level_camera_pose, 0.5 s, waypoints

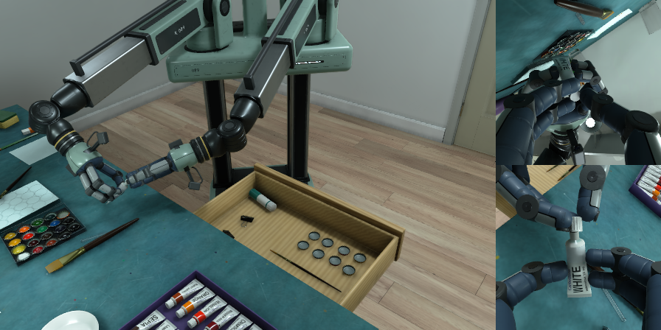R -323 555 735, 65 66 -37, -11 -39 -91, 16, tips 0 -18 129, 12 14 131, -12 16 130. L -285 520 747, -91 22 -34, 17 -55 -82, 1, tips 0 10 145, 12 -6 146, -12 -10 146. Camera 734, -3 55 83, 100 5 0
R419639434565566463489461409016t500500500i500500500m500500500 L429630437409522466517445418001t500500500i500500500m500500500

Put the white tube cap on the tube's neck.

R419639434565566463489461409001t500503498i500497498m500498499 L428630437422544455511439421000t500497499i500502499m500504499
